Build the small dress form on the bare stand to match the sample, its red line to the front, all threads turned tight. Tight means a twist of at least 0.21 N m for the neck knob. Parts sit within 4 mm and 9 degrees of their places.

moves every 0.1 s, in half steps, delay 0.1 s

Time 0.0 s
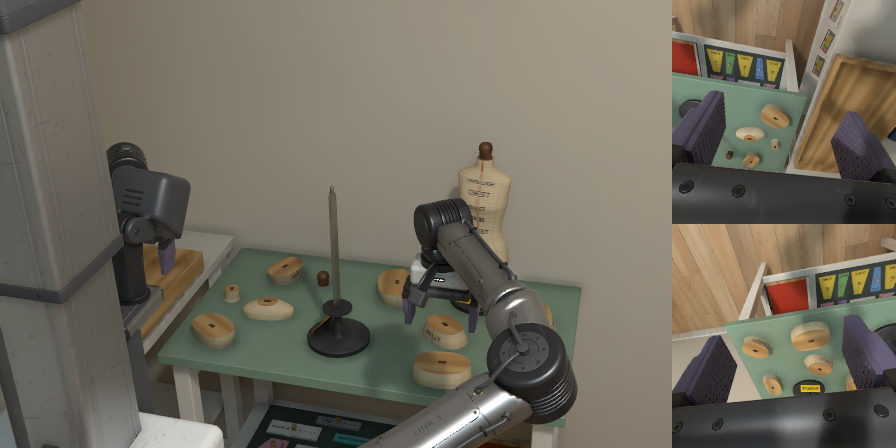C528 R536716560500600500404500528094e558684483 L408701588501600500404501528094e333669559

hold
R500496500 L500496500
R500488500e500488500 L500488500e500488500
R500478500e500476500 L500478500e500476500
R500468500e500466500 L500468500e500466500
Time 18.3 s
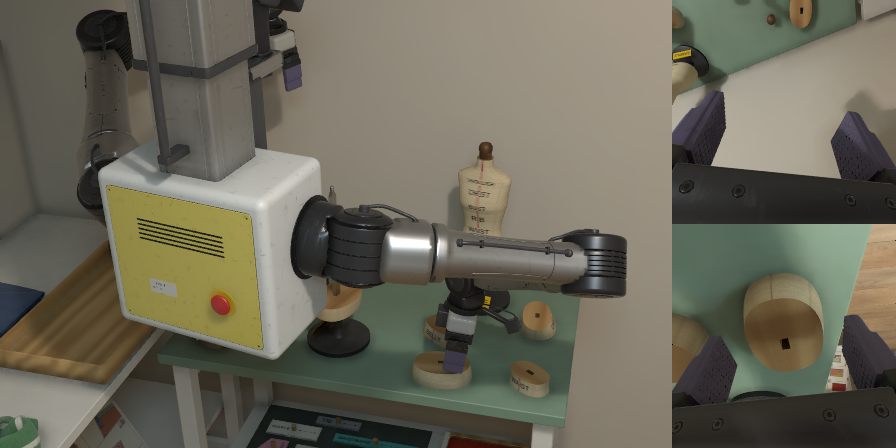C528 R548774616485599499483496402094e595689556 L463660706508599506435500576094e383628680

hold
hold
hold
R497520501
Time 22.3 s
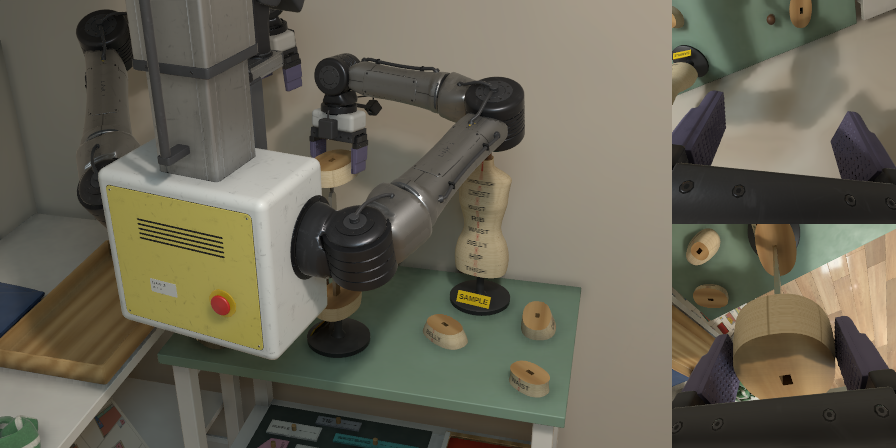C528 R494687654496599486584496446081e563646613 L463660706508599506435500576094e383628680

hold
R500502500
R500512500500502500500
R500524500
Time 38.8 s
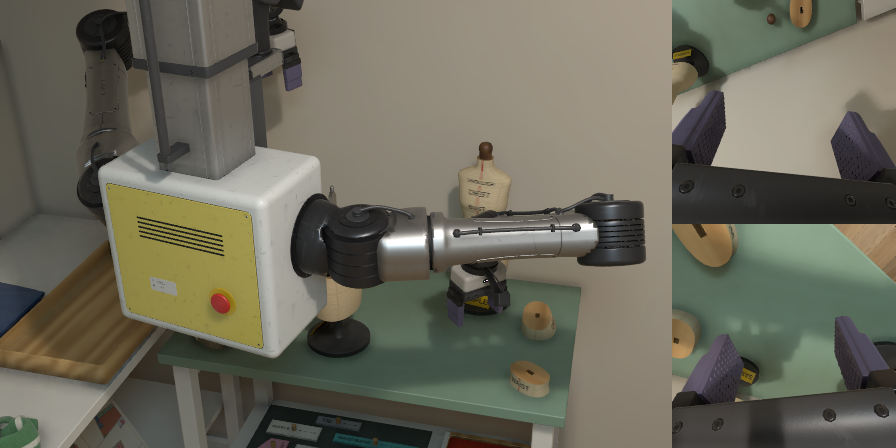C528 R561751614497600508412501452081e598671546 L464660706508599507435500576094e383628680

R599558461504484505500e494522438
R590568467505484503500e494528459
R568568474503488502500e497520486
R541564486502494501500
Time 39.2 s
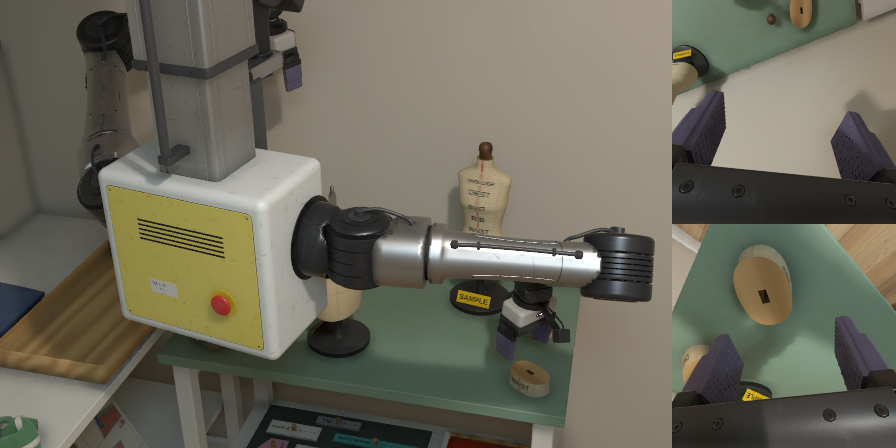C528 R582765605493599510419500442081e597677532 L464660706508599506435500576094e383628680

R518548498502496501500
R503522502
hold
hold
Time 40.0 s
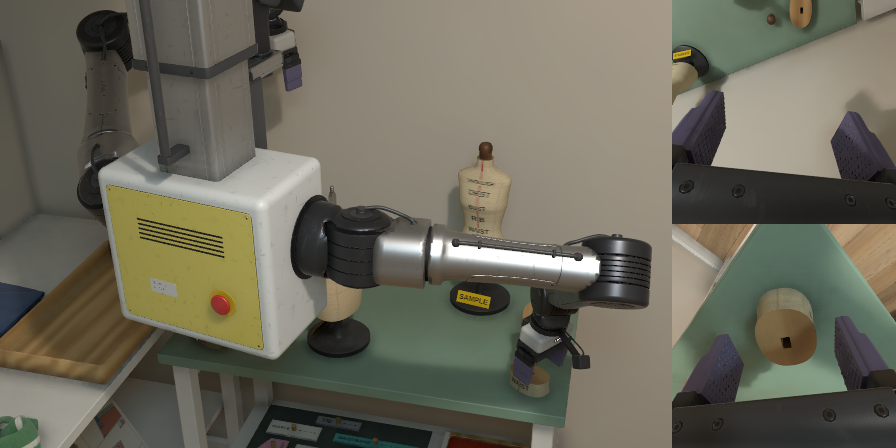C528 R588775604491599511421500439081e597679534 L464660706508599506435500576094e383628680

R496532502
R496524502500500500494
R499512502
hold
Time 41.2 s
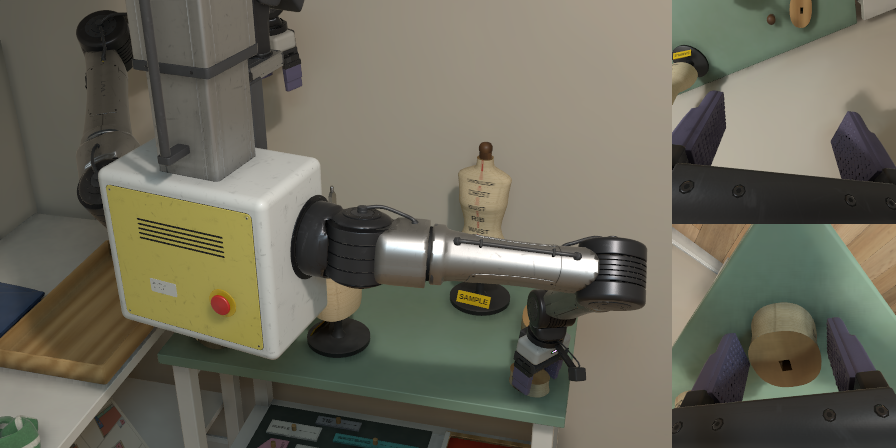C528 R587782604491599511420500440065e597682538 L463660706508599506435500576094e383628680

R500500500500500500494
hold
R500500500500500500494
hold
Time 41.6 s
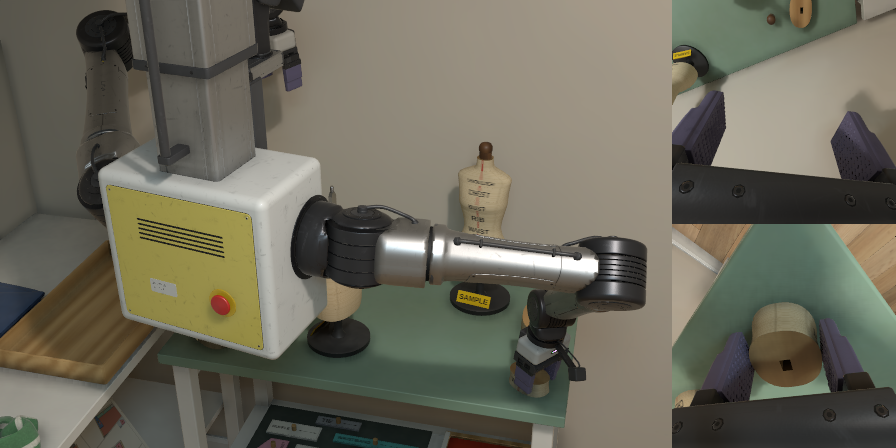C528 R587782604491599511420500440058e597682538 L463660706508599506435500576094e383628680

hold
R499484502500502500500
R493448503
R483418508500508500500
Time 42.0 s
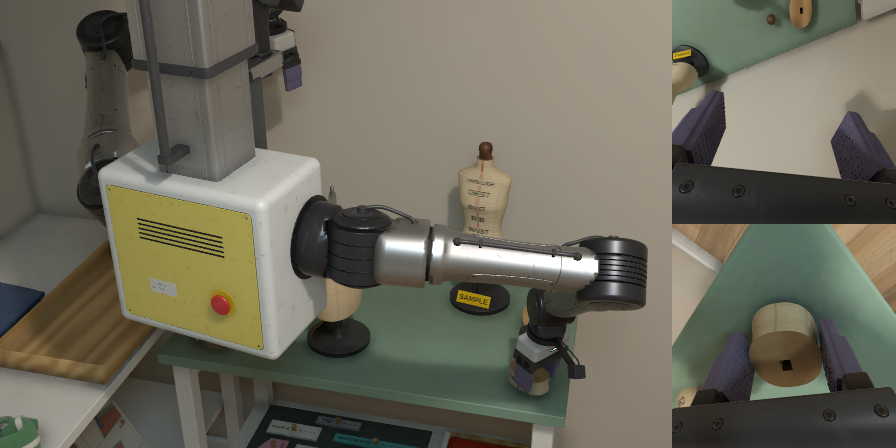C528 R586779605491599511420500440058e597682538 L463660706508599506435500576094e383628680

R462406517500516500500
R440406527500522500500e501476496
R426406534500526500500e503474509
R420406535500530500500e503478524
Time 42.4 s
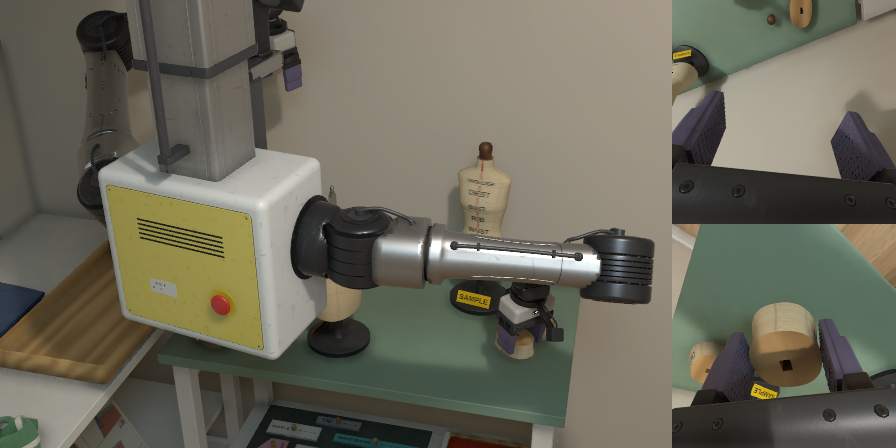C528 R577759609493599513413500451058e597676532 L463660706508599506435500576094e383628680

R419408534499530502500e504478537
R418408536499530502500e504474548
R419408537500530500500e502468562
R419408537500530500500
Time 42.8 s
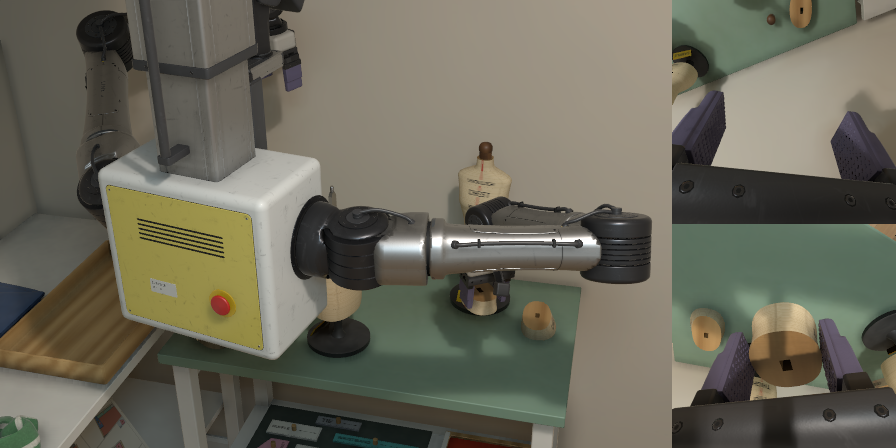C528 R559739617497599513404500473058e598671539 L464660706508599506435500576094e383628680

R418408536499532502500
R418408536499532502500
R420408535500530500500e482444587
R420408535502530501500e472434587
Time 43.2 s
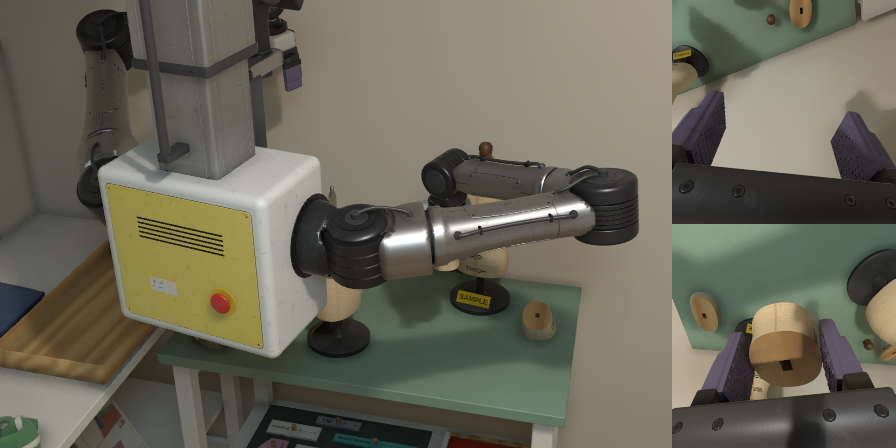C528 R542718624500599514400500496058e597663556 L463660706508599506435500576094e383628680

R419406534502530501500
R418406536499530502500
R419408537499530502500
R418416536500532500500
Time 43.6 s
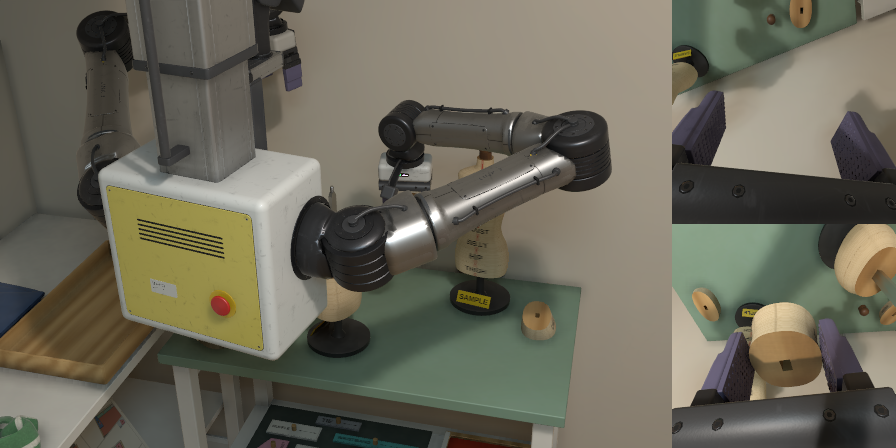C528 R524698632503599513402500519058e590648575 L464660706508599506435500576094e383628680

R408426539500532500500e429428583
R400446544502532501500e418434585
R394472546502532501500e411452589
R402496542500526500500e416472581
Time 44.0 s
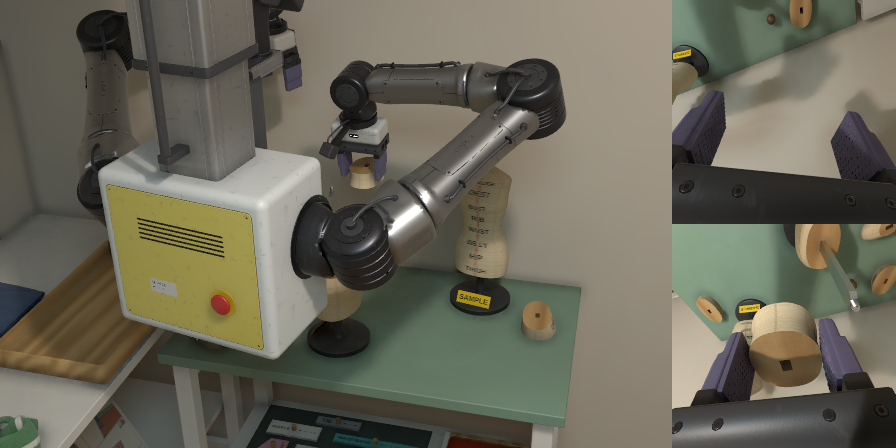C528 R504684641506599513409500542058e574633594 L464660706508599507435500576094e383628680

R422506534500520500500e430484561
R449508521502514501500
R479506510
R496502502
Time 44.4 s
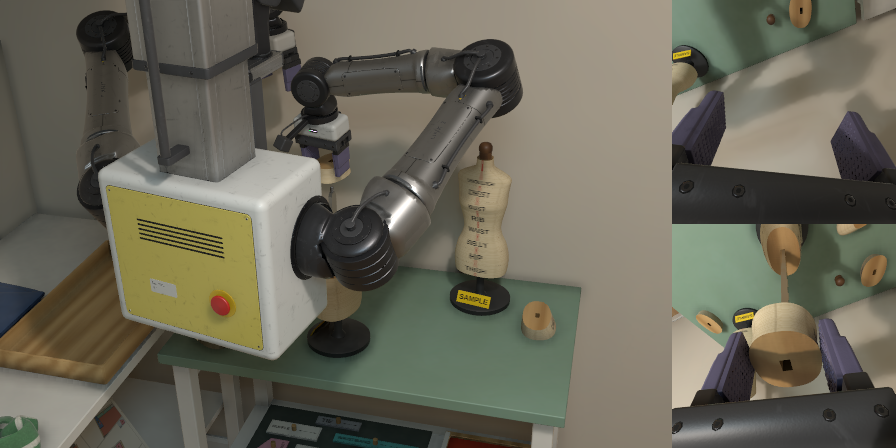C528 R489685648508599512416500554058e559628608 L463660706508599506435500576094e383628680

hold
hold
R502512501
R502524501
R502526501
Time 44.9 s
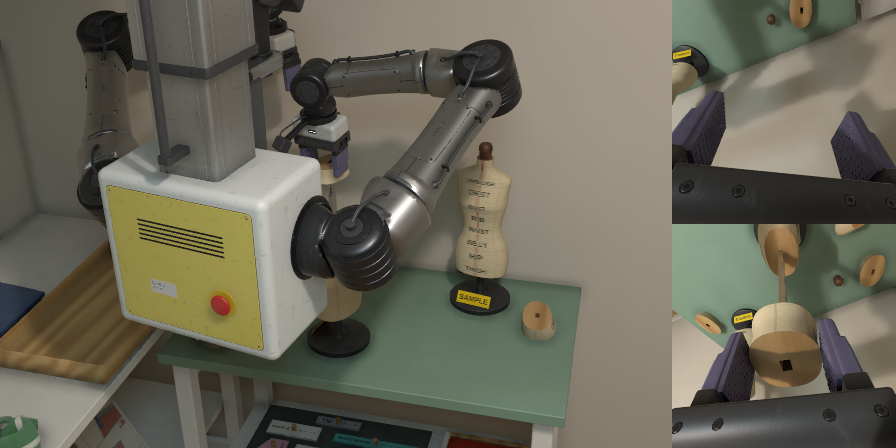C528 R489686648508599512416500554058e559629608 L464660706508599506435500576094e383628680

R500520500
R500518500
R500518500
hold
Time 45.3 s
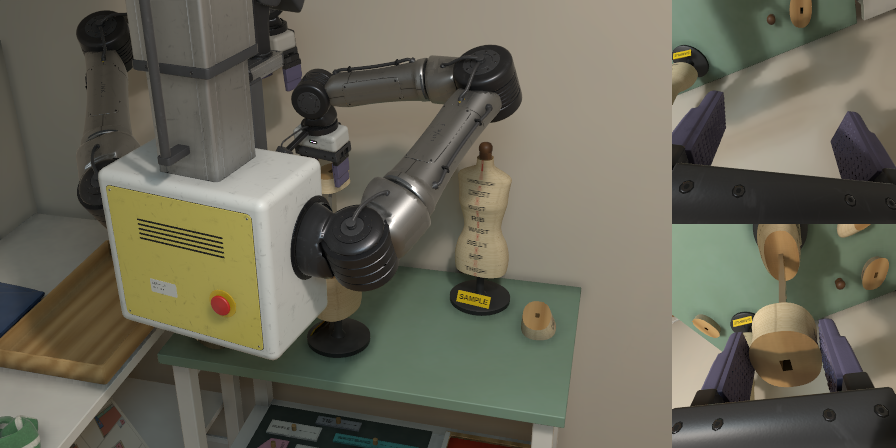C528 R489691648508599512416500554058e559631610 L463660706508599506435500576094e383628680

hold
R500500500
hold
R500502500
R500512500
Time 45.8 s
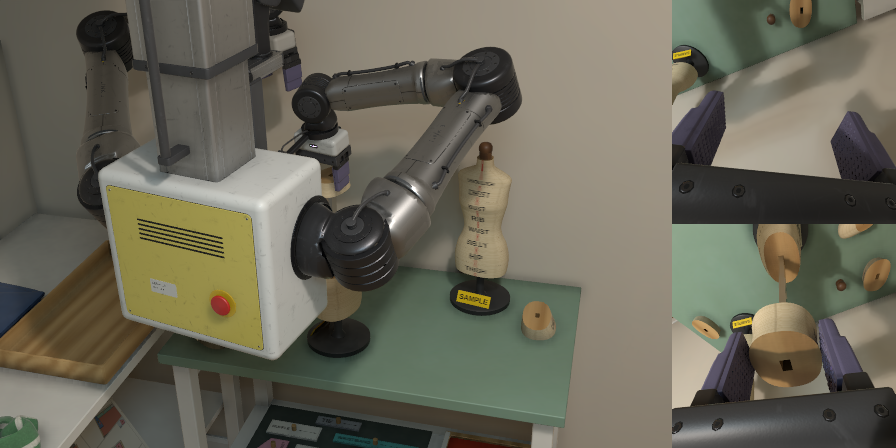C528 R489692648508599512416500554058e559632610 L463660706508599506435500576094e383628680

R500524500
R500532500
R500536500503500499500
R502538501512500493500
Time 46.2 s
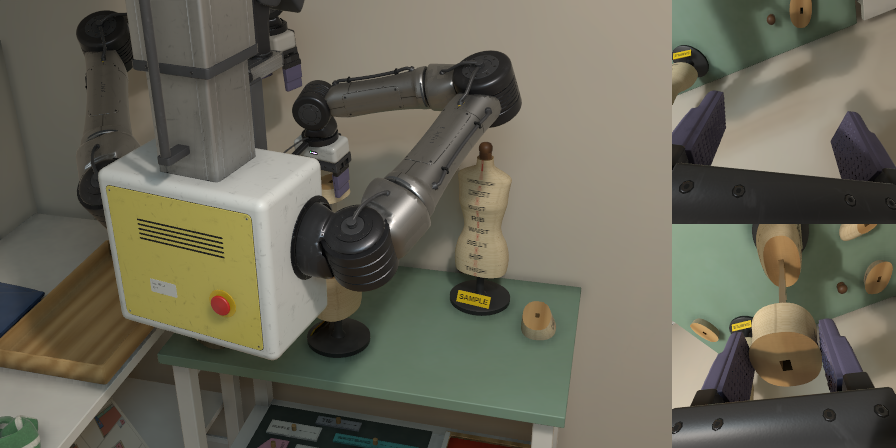C528 R489697648508599512416500554058e559634611 L463660706508599506435500576094e383628680

R502536504522500486500
R504540505538500475500
R504544505551500467500e441476530
R504554505547500469500e434492540
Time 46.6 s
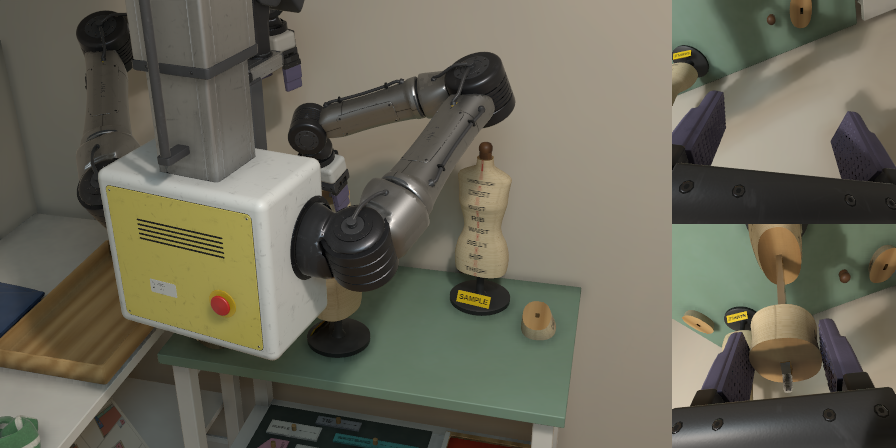C528 R489705648518595527416500554058e555635615 L463660706508599506435500576094e383628680

R504566505535500478500e443522546
R502582504519500489500e458548544
R502592504508500496500
R503588502
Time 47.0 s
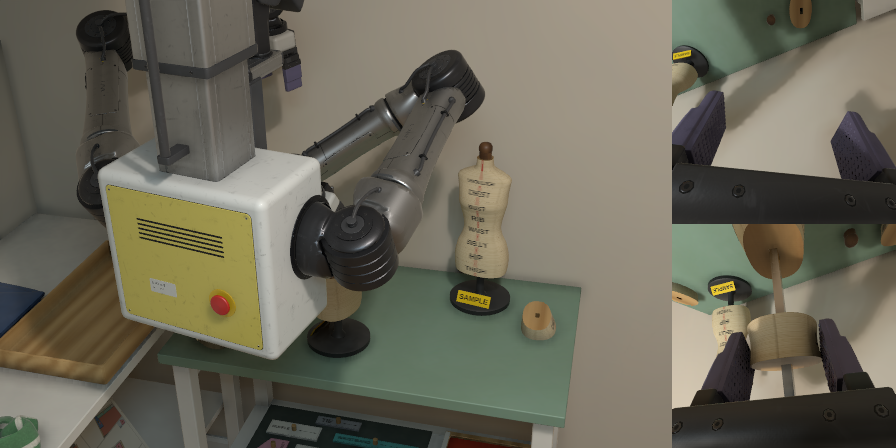C528 R489719648532581550416500554058e543638624 L463660706508599506435500576094e383628680

R503578502
R502560504e493546517
R501544503500500500521e489530512
R502522501
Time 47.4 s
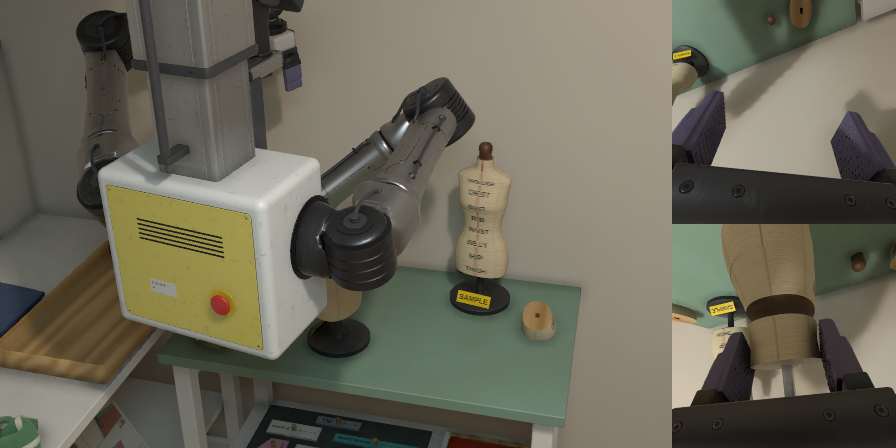C528 R489736648532580551416500554058e540652629 L463660706508599506435500576094e383628680

R503508502
hold
R502502501
hold
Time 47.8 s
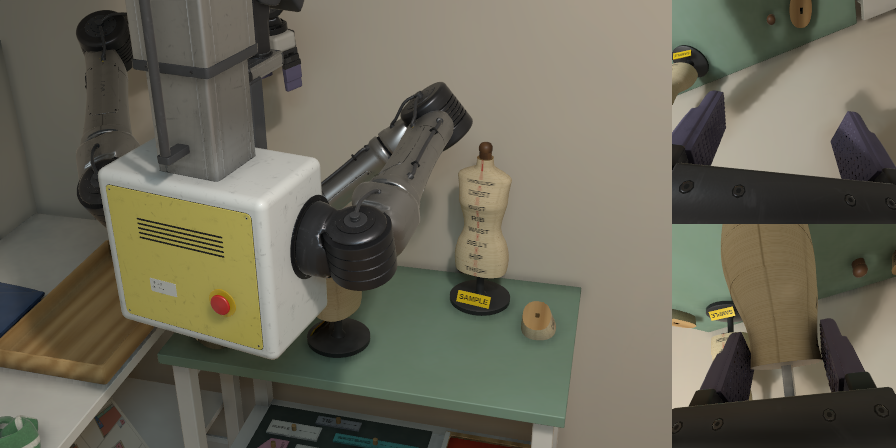C528 R489739648532580551416499554064e540653630 L463660706508599506435500576094e383628680

hold
hold
hold
hold
R487476479 L499530502500498500497
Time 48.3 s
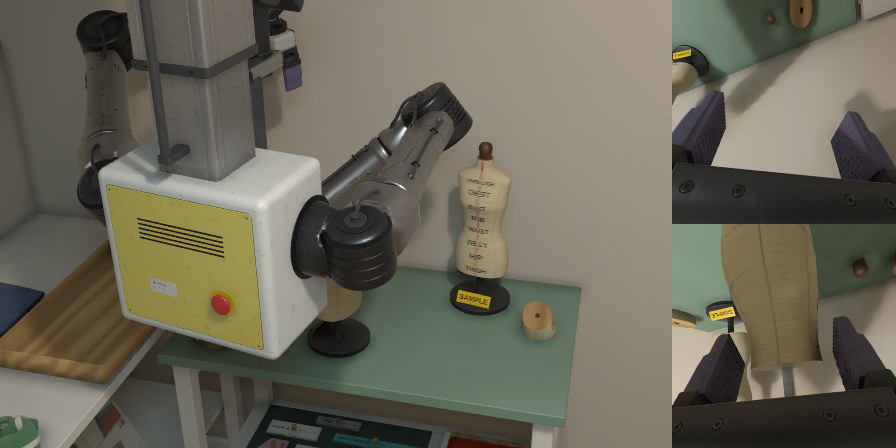C528 R489739648532580551416500554079e540654630 L463660706508599506435500576094e383628680

R475452454499500502500 L495564504500496500500
R474448427488504507500e496468495 L492594504500494500500e484536513
R487452416475510515500e521474483 L493608507501492498500e484540513
R514456430462518527500e581482456 L492614509501492498500e485544514
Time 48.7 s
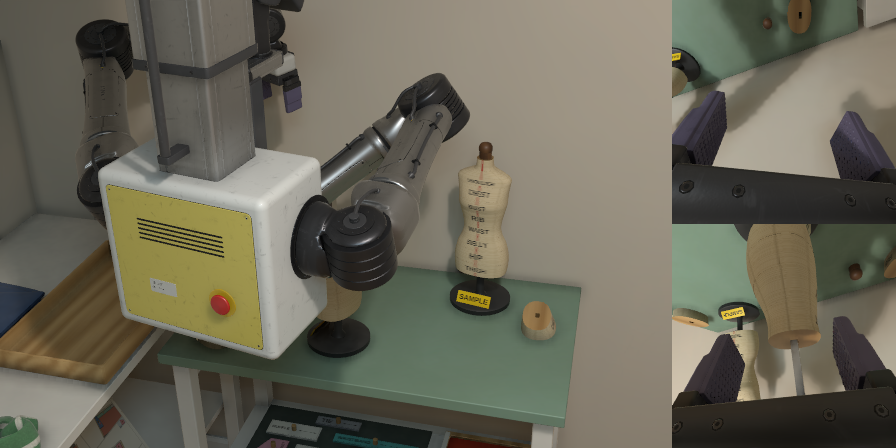C528 R485730637530584545417500556079e539649630 L462675707507599507432500574091e381633682

R546464454451524537500 L492616509501492498500e487548515
R580482482453528538500 L493616507501492498500e492550516
R604504503463526533500 L493616507500492500500e497550515
R615526520479522520500 L490616508500492500500e500550514
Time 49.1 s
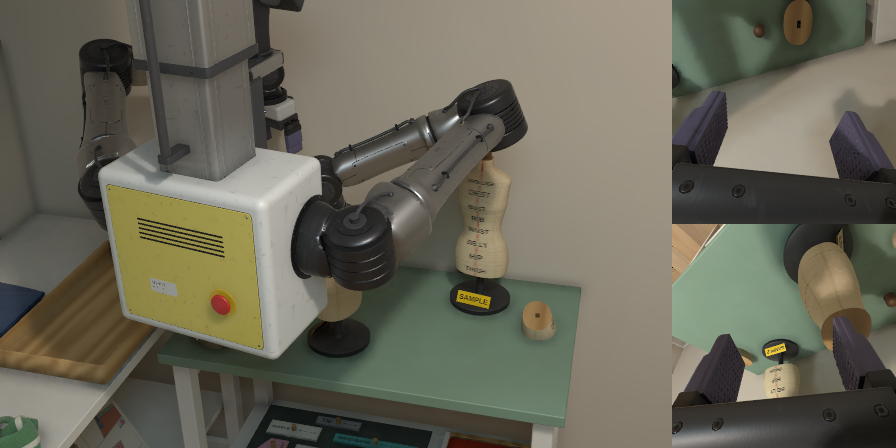C528 R497724629512599512428500570079e562647615 L461700709508599508428500569091e378643685

R615538530492516509500 L491616506501492498500e501550513
R612544537499512502500 L490616508501492498500e504552512
R611548539501512498500 L492616509501492498500e511556512
R608548540502512497500 L493616507501492498500e512556511
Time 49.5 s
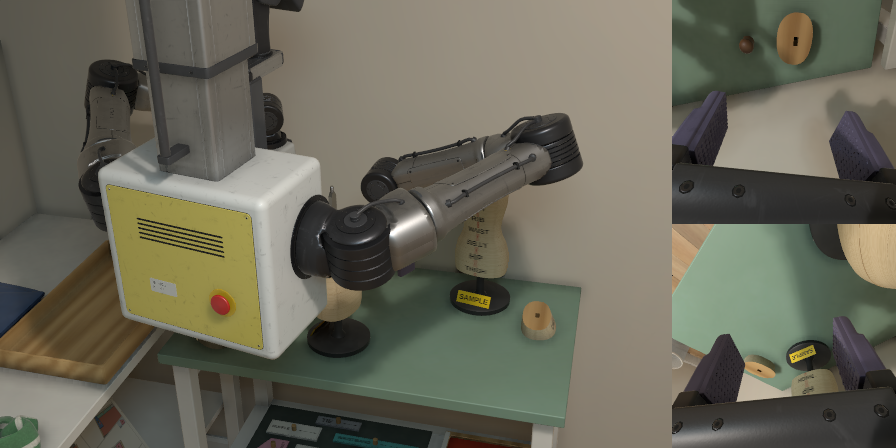C528 R521732635506600505437500577079e582655595 L459726710508599509424500565091e379655688

R603544536502510497500 L491616506503492499500e513556509
R584534530502508497500 L490616508503492499500e519554508
R560524522501506498500 L492616509501492498500
R530514513501504498500 L494612508501494498500
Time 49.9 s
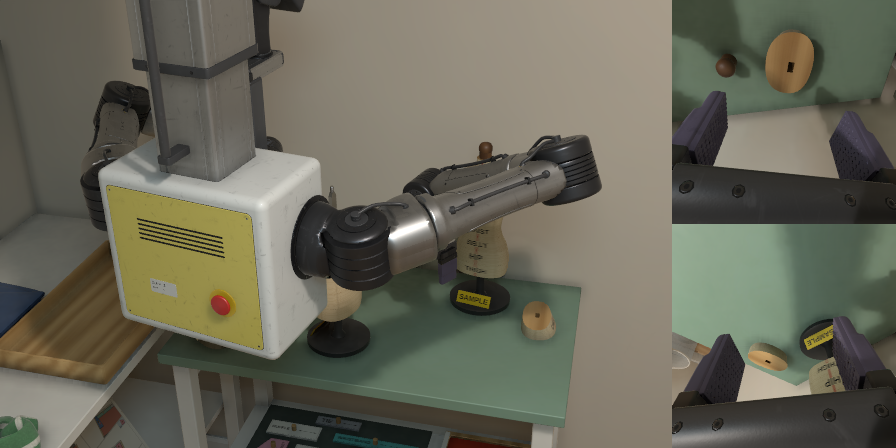C528 R542741642508600505442500582079e588661585 L457752712508599511420500560091e382667690

L496602507500496500500
L498584506
R500500500 L503558507501498498500e522532500
L502530504
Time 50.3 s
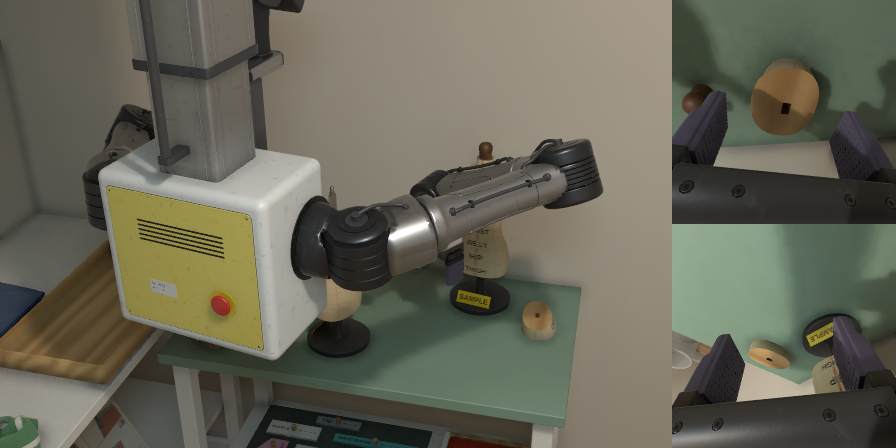C528 R544742643508600505443500582079e589662584 L456772714508599511418500558091e387680691

L501508503
hold
hold
L498504499
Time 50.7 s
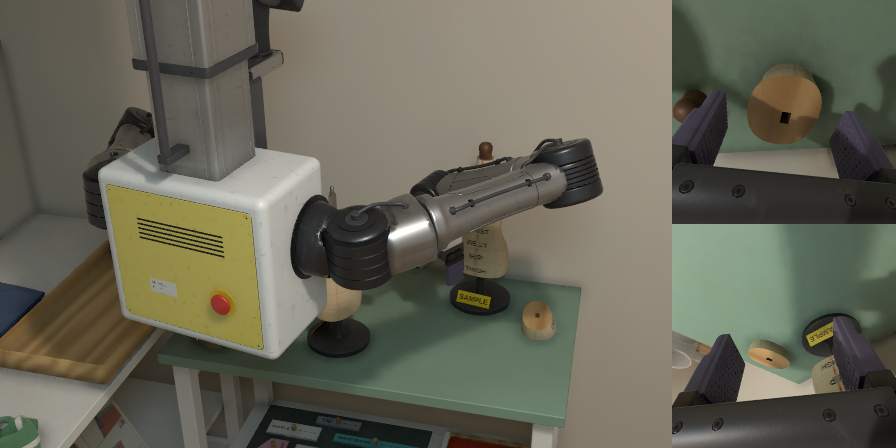C528 R544742643508600506443500582079e589662585 L457775714508599511418500557091e389682691

L496510499502498501500
L499528502
L502542504500500500494
L503532502
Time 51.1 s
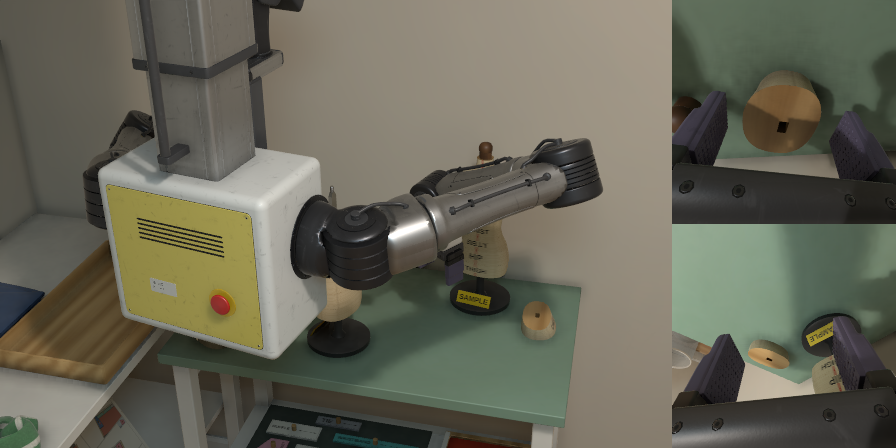C528 R544742643508600506443500582079e589662585 L456779714508599512418500557091e389684690

hold
hold
L500498500500500500494
L500500500
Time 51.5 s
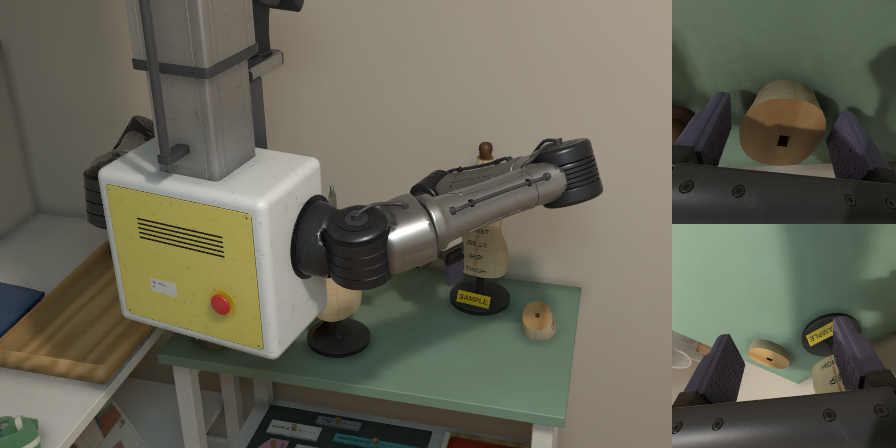C528 R544742643508599506443500582079e589662585 L456782715508599512418500557081e391687690

L500500500500500500494
hold
L500500500500500500494
hold
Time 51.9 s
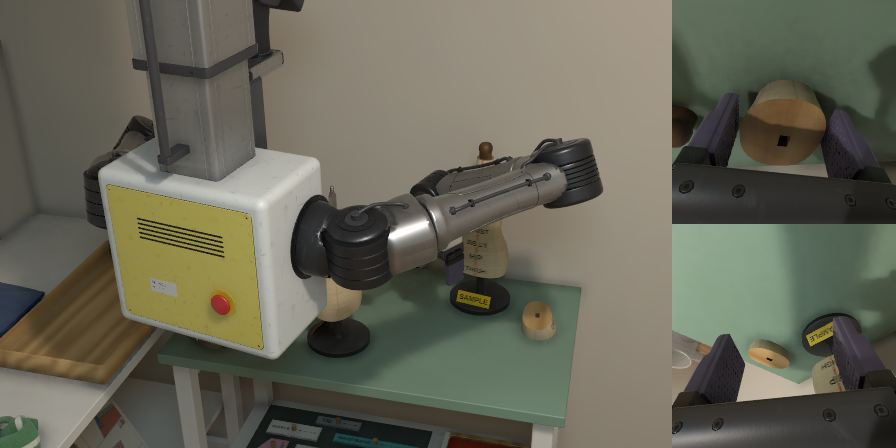C528 R544742643508599506443500582079e589662585 L457782715508599512418500557069e391687690

L500500500500500500494
hold
L500494500500500500494
L501464498500502500500
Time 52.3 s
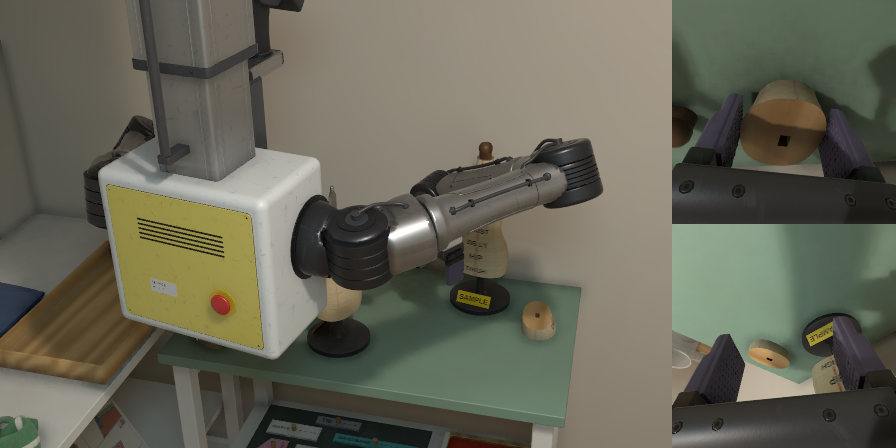C528 R544742643508600506443500582079e589662585 L457782715508599512418500557067e391687690

L503430495500508500500e481454504
L510406485500524500500e482438505
L516396472499542502500
L524390461499558502500
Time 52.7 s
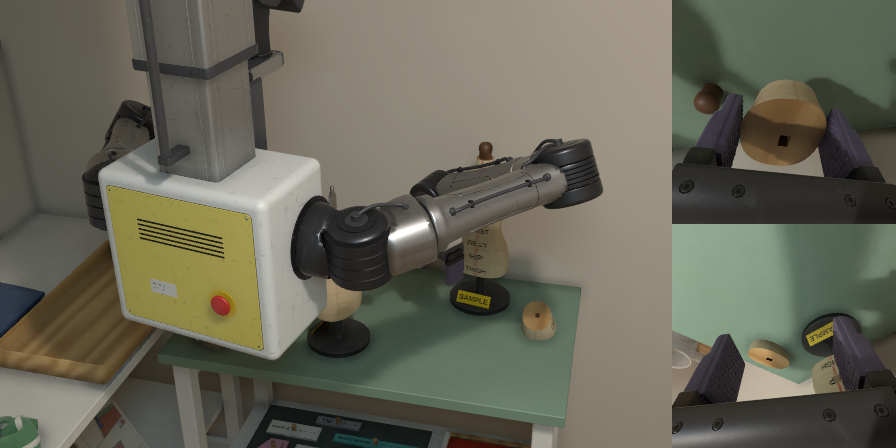C528 R544742643508599506443500582079e589662584 L458766712509599511426500567067e387678691

L528388456498566499500
L527386453498570499500e491440496
L528386451499572502500e496436495
L528388451499572502500e502442494
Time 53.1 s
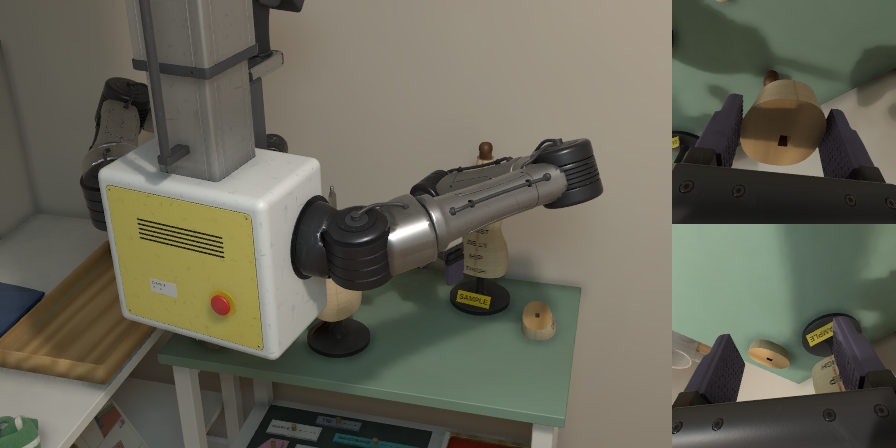C528 R544742643508600506443500582079e589662584 L463741702513599505466500594067e383665690

L528388451497570501500e503448492
L526386450498570499500e506450492
L528386451500572500500e510452492
L528388451500572500500e517454492
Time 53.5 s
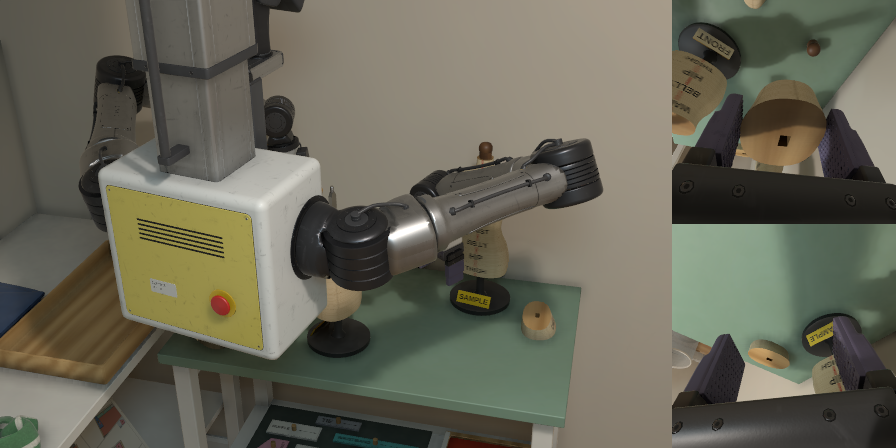C528 R544742643508600506443500582079e589662584 L469717692514599498518500598067e383653689

L528388451499570502500e523454491
L527388453499570502500e526454491
L528390451498570499500e531456490
L533398440498572499500e543460490
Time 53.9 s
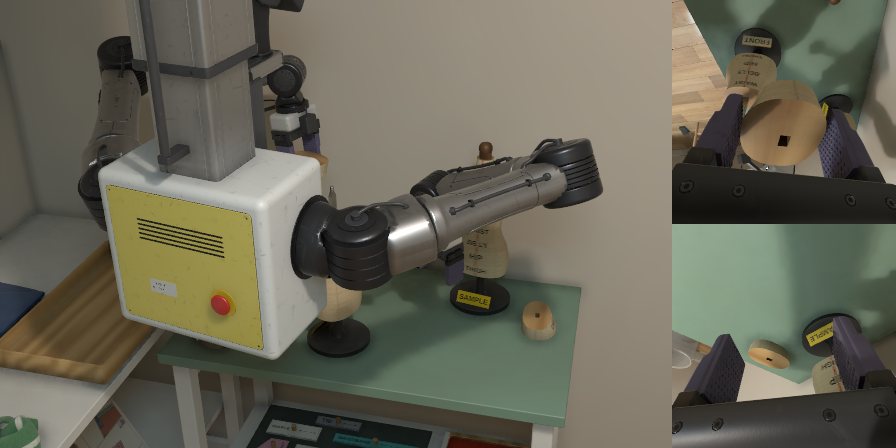C528 R544742643508600506443500582079e589662585 L475692681510599491566500575067e388643687

L539416428500574500500e554466491
L547452416500568500500e568476493
L553484408499560502500e577486494
L544504421497546501500
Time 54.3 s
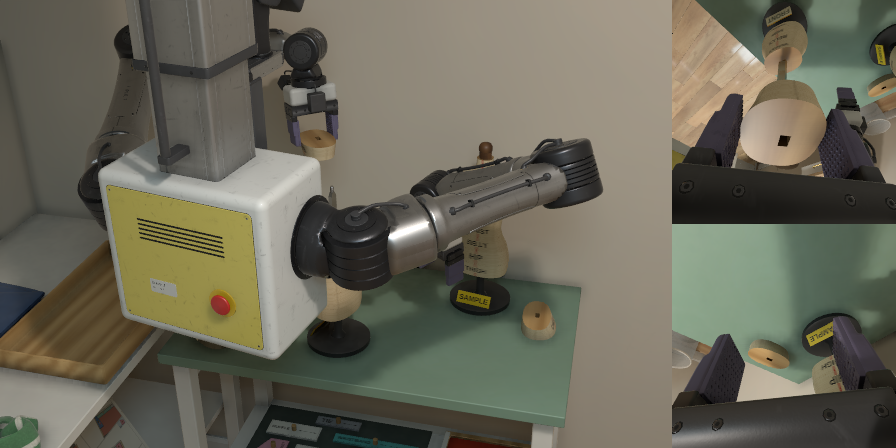C528 R544742643508599506443500582079e589662585 L484678665504599487595500532067e399635685

L532508442498530499500
L516506470498514499500
L506502492500504500500
hold
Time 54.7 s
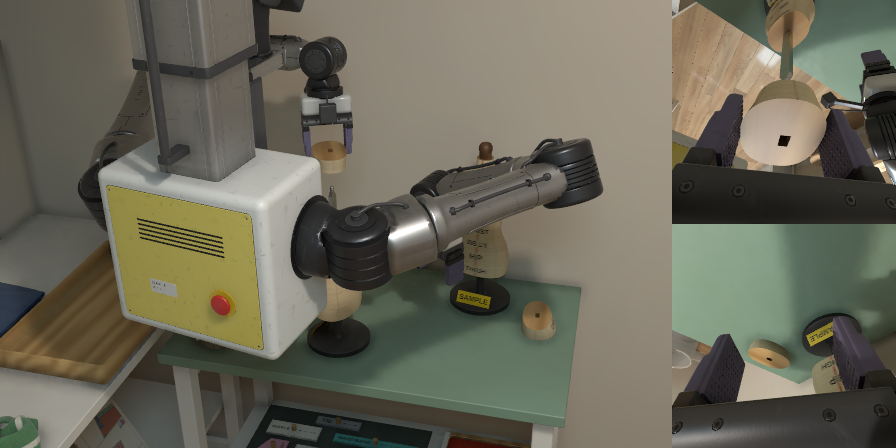C528 R544742643508599506443500582079e589662585 L490679654502599486599500513067e411635684

hold
L503506499500526500500
L507514500500554500500e518518505
L510520500498570499500e524526507
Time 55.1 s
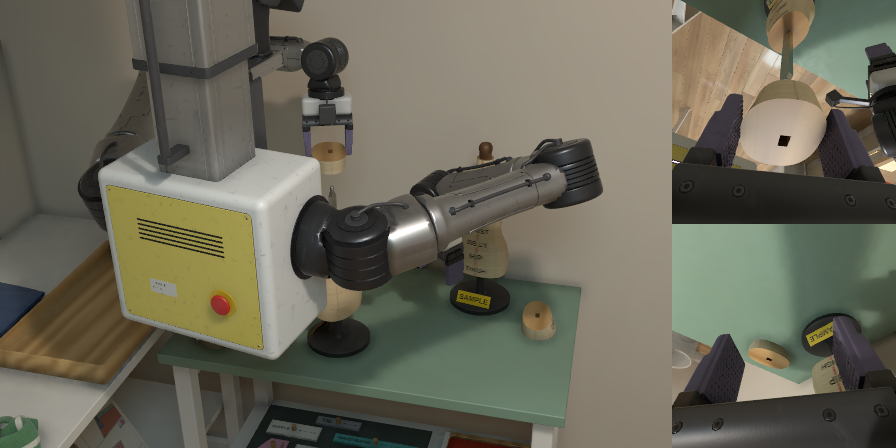C528 R544742643508600506443500582079e589662584 L490680654500599486600500499067e412636684

L510520500498574499500e527528506
L507518500500564500500e524524504
L507514500500548500500e518518502
L503508499500526500500
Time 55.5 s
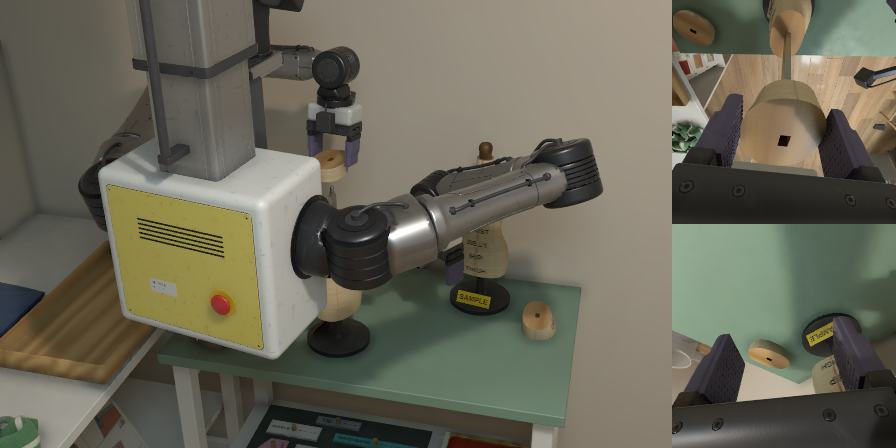C528 R544742643508600506443500582079e589662585 L492684654493599488587500452067e417642685

hold
hold
L500498500500500500500
hold
L500502500
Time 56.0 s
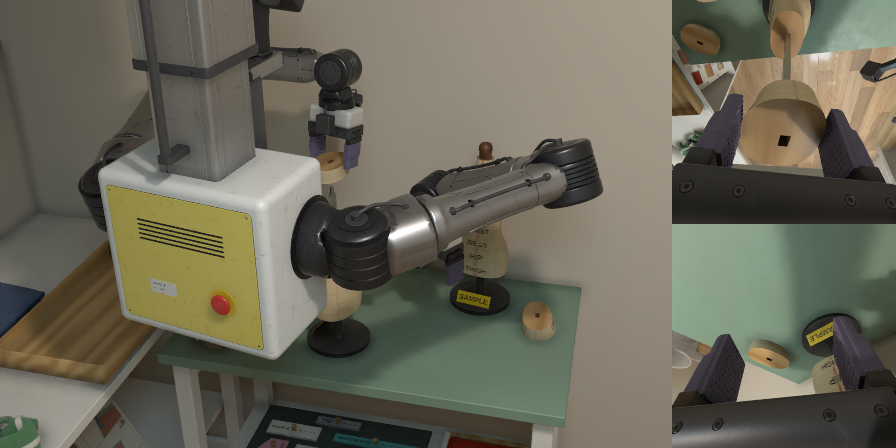C528 R544742643508599506443500582079e589662585 L492684654492599488584500445067e418643685

L500514500
L501524498
L501526498
L500522500
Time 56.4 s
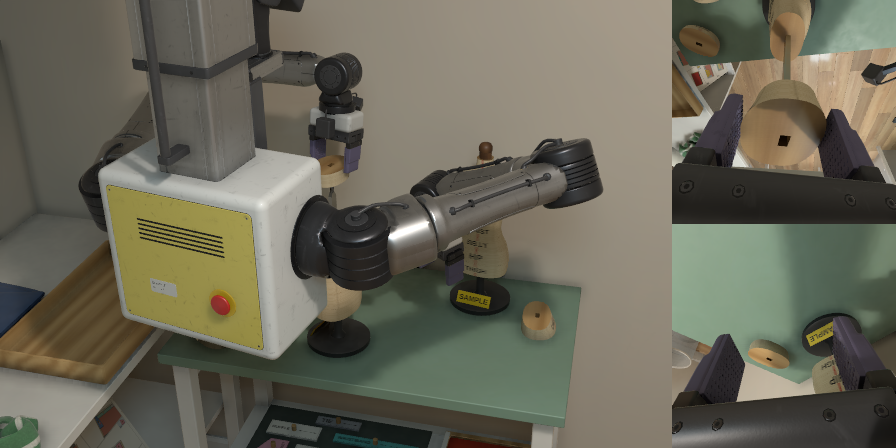C528 R544742643508600506443500582079e589662585 L492687654492599488584500445067e419644686

L500518500
L500516500
L500510500
hold
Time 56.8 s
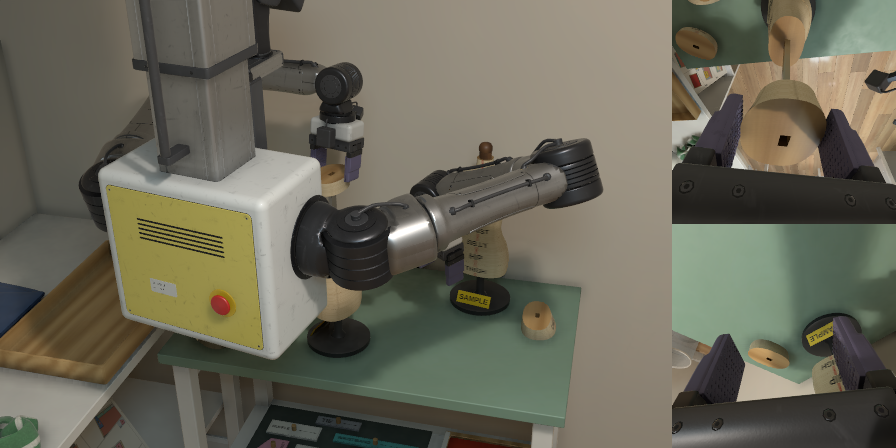C528 R544742643508600506443500582079e589662584 L492691654492599488584500445067e419647686

hold
L500512500
L500526500
L500536500e499514504
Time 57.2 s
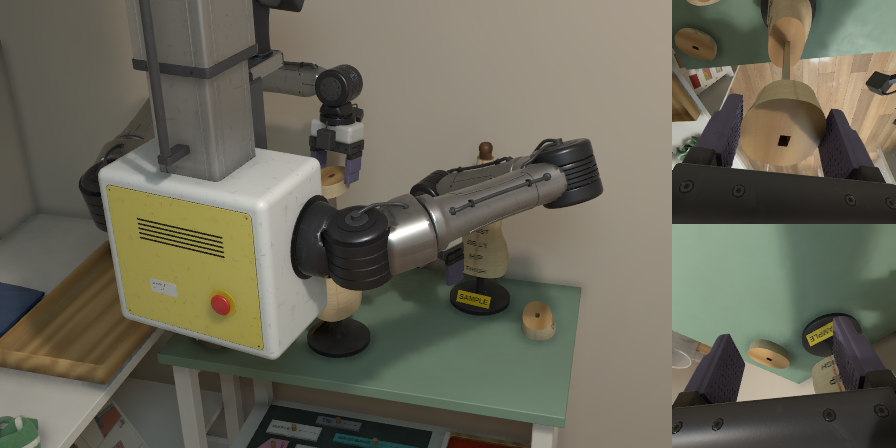C528 R544742643508599506443500582079e589662584 L492693654492599488584500445067e419648687

L500540500497500501500e499518504
L498538499484500509500e507528504
L498536496470500519500
L496538492453500531500
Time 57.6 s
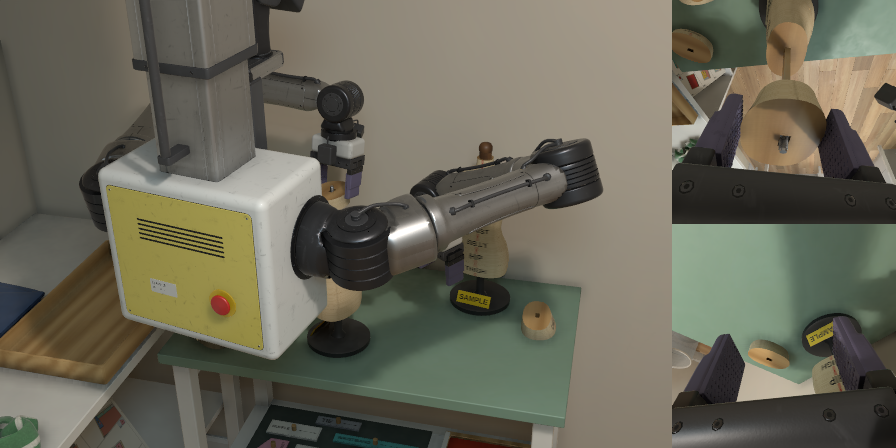C528 R544742643508600506443500582079e589662585 L492701654490598483584499445067e420653688

L496546492441500537500
L496560492450500531500
L498574496468500522500e522568496
L499582497483500510500e515552496
